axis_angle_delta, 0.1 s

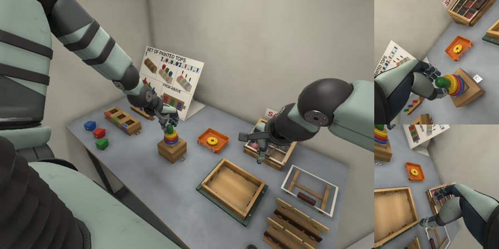R 484 -93 198, -1 0 -100, 92 39 -1, 64, tips 13 1 105, 20 77 105, 5 77 105, -8 34 55. L 481 220 142, 0 0 -100, -100 9 0, 35, tips 13 -16 104, 18 -63 106, 3 -63 105, -10 -64 103. Base. Camera 81 -111 577, 65 42 -63, 54 -84 0

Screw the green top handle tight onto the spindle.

right position: 0.0 0.0 0.0; rotation: 0.97 -0.22 -0.04 0.1; gripper: 6.4; thumb: 0.0 0.0 0.0; index: 0.0 0.0 0.0; middle: 0.0 0.0 0.0; ring: 0.0 0.0 -0.1
left position: 0.1 0.1 -0.2; rotation: 0.60 0.11 -0.79 0.2; gripper: 2.6; thumb: 0.0 -0.5 0.0; index: 0.0 0.6 0.0; middle: 0.0 0.6 0.0; ring: 0.0 0.6 0.0
base: 0.0 0.0 0.0
